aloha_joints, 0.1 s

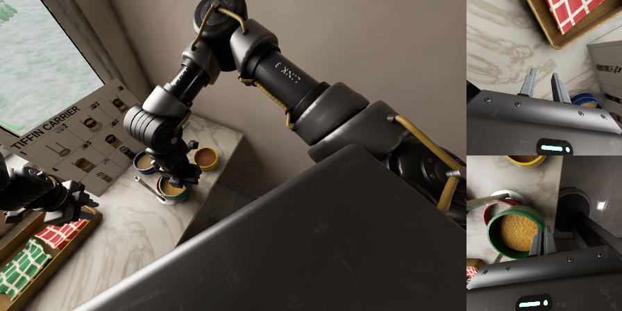R joints 102 -4 -113 116 -64 1 68, 371 -2 128, -1 0 -100, -65 -76 0, 2. L joints 102 44 -121 118 -66 -3 60, 449 310 114, 0 0 -100, 98 -20 0, 30. Torso joints 850. Base. Camera 110 -35 647, 47 -27 -84, -50 -87 0
[1.783, 0.760, -2.118, 2.056, -1.148, -0.047, 1.048, 0.27, 1.776, -0.074, -1.964, 2.016, -1.112, 0.020, 1.191, 0.02, 0.850, 0.000, 0.000, 0.000]

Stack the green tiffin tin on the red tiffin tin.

[1.783, 0.761, -2.118, 2.058, -1.148, -0.048, 1.048, 0.27, 1.765, -0.096, -1.973, 1.890, -1.107, 0.054, 1.098, 0.00, 0.850, 0.000, 0.000, 0.000]
